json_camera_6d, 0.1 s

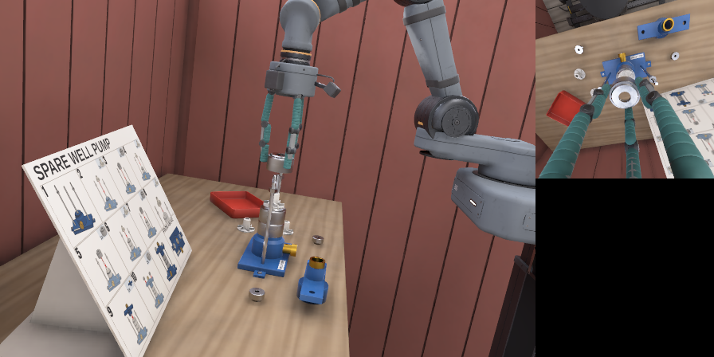R 28 -44 985, -14 96 23, 37 26 -89, 56. Base. Camera 410, 13 -96 -23
{"arm": {"position": [0.028, -0.044, 0.985], "rotation": [0.920, 0.037, 0.389, 0.367, 0.262, -0.893], "gripper": 0.056}, "base": [0.000, 0.000, 0.000]}

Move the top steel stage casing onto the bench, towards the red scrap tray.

{"arm": {"position": [0.049, -0.072, 1.009], "rotation": [0.921, 0.035, 0.388, 0.366, 0.260, -0.893], "gripper": 0.052}, "base": [0.000, 0.000, 0.000]}
